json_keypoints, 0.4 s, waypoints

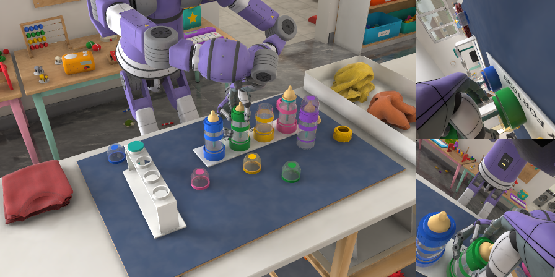R 460 65 145, 1 0 -100, -100 4 -1, 57, tips 15 10 125, 24 82 126, 6 82 126, -10 40 66. L 453 63 73, 96 0 -28, 0 100 0, 51, tips 15 -13 124, 23 -79 125, 6 -79 125, -10 -43 56. Base. Camera 1401 -518 841, -73 36 -58, 47 88 -4
{"right": {"points": [459.5, 64.6, 265.2, 498.8, 63.6, 145.4, 421.8, 66.3, 144.9], "thumb": [15.0, 10.2, 124.5], "index": [23.9, 82.2, 125.5], "middle": [6.3, 82.4, 125.9], "ring": [-9.8, 40.3, 65.8]}, "left": {"points": [337.4, 62.8, 106.4, 452.6, 98.5, 73.2, 452.7, 27.5, 72.9], "thumb": [14.9, -13.2, 124.4], "index": [23.2, -79.1, 125.1], "middle": [5.9, -79.2, 125.0], "ring": [-9.9, -42.6, 56.1]}, "base": [0.0, 0.0, 0.000]}

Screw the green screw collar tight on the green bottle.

{"right": {"points": [460.5, 64.0, 262.5, 486.8, 50.8, 142.7, 435.9, 77.0, 142.4], "thumb": [16.0, 25.8, 122.6], "index": [23.2, 74.1, 124.7], "middle": [6.3, 73.0, 123.9], "ring": [-9.8, 40.3, 63.8]}, "left": {"points": [337.3, 62.8, 106.5, 452.6, 91.0, 73.3, 452.6, 35.0, 73.0], "thumb": [15.9, -41.1, 118.4], "index": [22.3, -66.1, 123.2], "middle": [5.6, -66.2, 121.9], "ring": [-9.8, -41.9, 56.7]}}
